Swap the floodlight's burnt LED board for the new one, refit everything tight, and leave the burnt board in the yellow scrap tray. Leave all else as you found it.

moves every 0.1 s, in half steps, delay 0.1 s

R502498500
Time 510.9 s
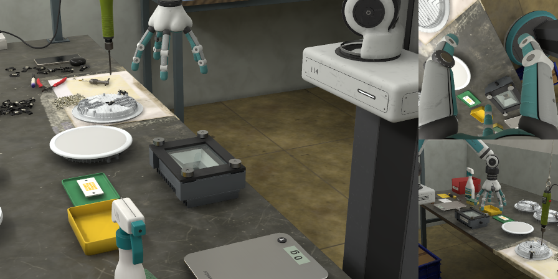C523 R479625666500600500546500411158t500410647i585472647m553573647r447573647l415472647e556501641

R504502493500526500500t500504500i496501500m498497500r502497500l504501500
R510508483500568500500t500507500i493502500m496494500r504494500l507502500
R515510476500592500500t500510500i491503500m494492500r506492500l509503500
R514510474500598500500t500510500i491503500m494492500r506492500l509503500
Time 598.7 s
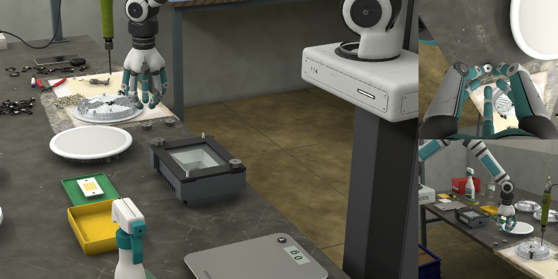C523 R460656684500600500432500574034t500475646i523493646m515520646r485520646l477492646e530523654

R517468416500572498500
R521482407500576500500
R522490402500580500500
R522492402498580500500
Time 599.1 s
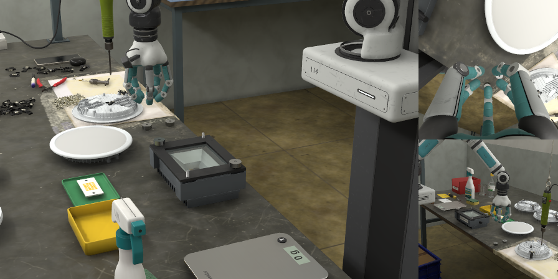C523 R463647668500600500480500598034t500475646i524493646m515520647r485520646l477492646e535515645

R522494402498580500500
R522494402500580500500
R522494404500578500500
R520494413498570500500
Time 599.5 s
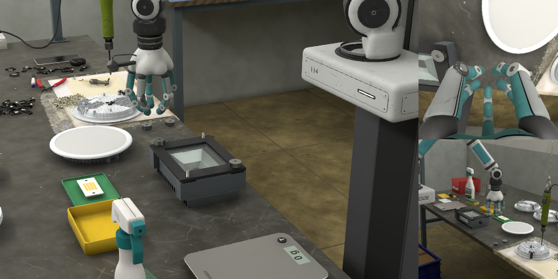C523 R468646644500600500546500589034t500475646i524493646m515520647r485520646l477492646e539510635

R517494424498564500500
R513494435498556500500
R514496445498546500500
R510498456500536498500
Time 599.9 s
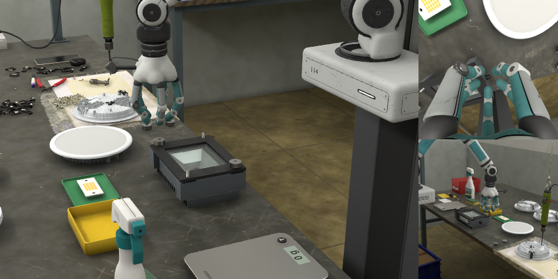C523 R471645626500600500582500557034t500475646i524493646m515520647r485520646l477492646e542508628

R507498468500526498500
R506498482500516500500
hold
hold
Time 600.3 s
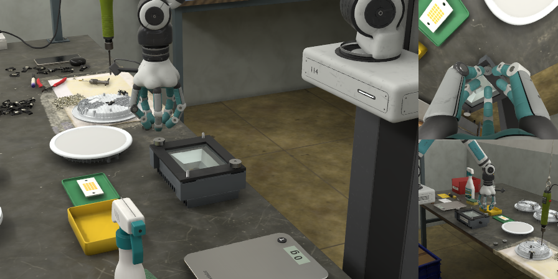C523 R473645618500600500592500539034t500475646i524493646m515520647r485520646l477492646e542508625

R500498502
R500498500
hold
hold
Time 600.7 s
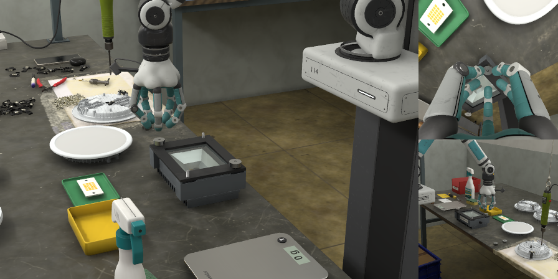C523 R473645618500600500592500538034t500475646i524493646m515520647r485520646l477492646e543508625

hold
R502502501
R502518501
R504534499
R502538500
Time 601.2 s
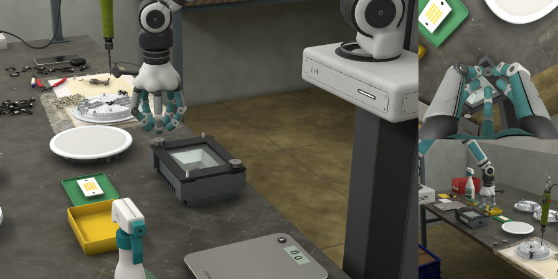C523 R473646618500600500592500538034t500475646i524493646m515520647r485520646l477492646e541508625

R502534500
R502526501
R502518501
hold
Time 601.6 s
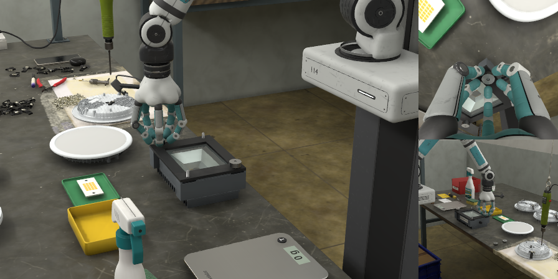C523 R473654618500600500592500538034t500475646i524493646m515520647r485520646l477492646e537512624

hold
hold
hold
Rt500503500i497501500m498497500r502498500l503501500
R502500500498498500500t500505500i496501500m497496500r504495500l504502500
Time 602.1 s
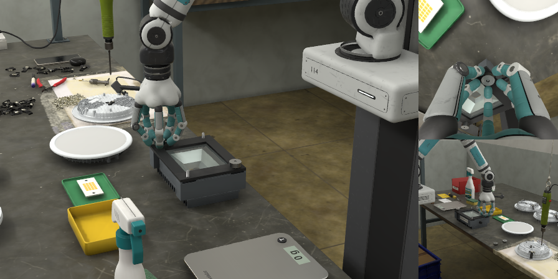C523 R473655618500600500592500538034t500475646i524493646m515520647r485520646l477492646e536512624

Rt500505500i496501500m497496500r503497500
R500498502500494500500t500505500i496501500m497496500r503497500l504502500
R500498502500478500500t500505500i496501500m497496500r503496500l504501500
R502498501500458500500t500499500i496501500m499499500l504501500
